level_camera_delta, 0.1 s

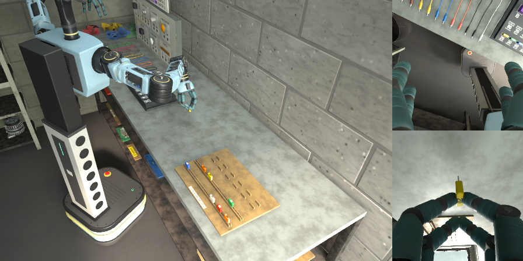R -21 860 1254, 25 89 -39, 87 -3 49, 1, tips 18 -6 129, 19 11 130, -19 6 130, -19 -3 130. L -571 567 1776, 0 100 0, 82 0 -58, 112, tips 19 66 131, 19 -66 131, -19 -66 131, -19 66 131. Base. Camera 1828, 1 63 78, 100 -1 0

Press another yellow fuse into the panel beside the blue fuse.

R458500558501500500499t500527482i500457464m500459462r500540460 B500500500
